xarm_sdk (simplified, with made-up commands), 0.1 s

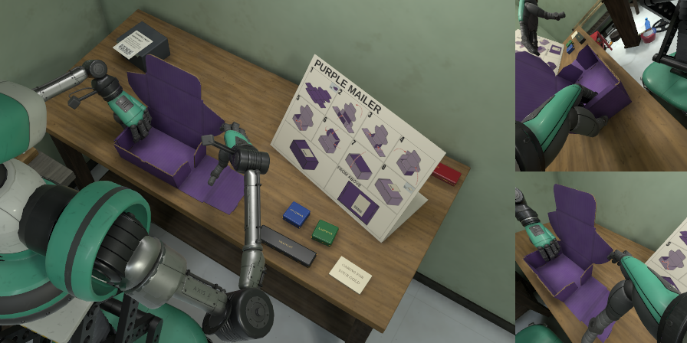R 437 -181 948, -13 50 -86, 97 24 -1, 96, tips 14 -35 107, 21 128 108, 4 129 109, -13 130 105, -31 124 85. L 479 111 828, 1 0 -100, 22 98 0, 3, tips 16 -40 122, 24 -59 124, 5 -58 123, -12 -57 121, -28 -59 109. Base. Camera -241 -602 2103, 50 22 -84, 41 -91 0
right.set_servo_cartesian([437.1, -180.6, 948.4, -179.6, -31.1, 103.7])
right.set_gripper_position(850)
right.move_thumb(13.5, -35.0, 107.2)
right.move_index(21.2, 128.4, 108.1)
right.move_middle(3.7, 129.0, 109.2)
right.move_ring(-12.6, 129.6, 105.2)
right.move_little(-30.6, 124.1, 84.7)
left.set_servo_cartesian([478.7, 110.9, 828.2, 179.8, 0.3, 167.4])
left.set_gripper_position(24)
left.move_thumb(15.9, -40.4, 122.2)
left.move_index(24.0, -58.7, 124.1)
left.move_middle(4.8, -57.6, 123.3)
left.move_ring(-12.1, -57.5, 120.7)
left.move_little(-28.0, -59.2, 109.5)
base.move(0.0, 0.0, 0.0)

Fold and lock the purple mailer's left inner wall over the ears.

right.set_servo_cartesian([443.3, -179.5, 939.1, -178.8, -38.7, 99.3])
right.move_thumb(15.0, -32.0, 109.8)
right.move_index(21.3, 126.6, 109.0)
right.move_middle(3.7, 128.0, 109.7)
right.move_ring(-12.6, 127.6, 107.2)
right.move_little(-29.9, 123.1, 86.8)
left.set_servo_cartesian([478.6, 111.2, 827.1, 179.8, 0.4, 167.4])
left.set_gripper_position(0)
left.move_thumb(15.5, -69.4, 106.9)
left.move_index(20.5, -41.2, 115.9)
left.move_middle(4.9, -40.5, 113.2)
left.move_ring(-11.8, -55.6, 119.7)
left.move_little(-27.8, -59.7, 109.5)
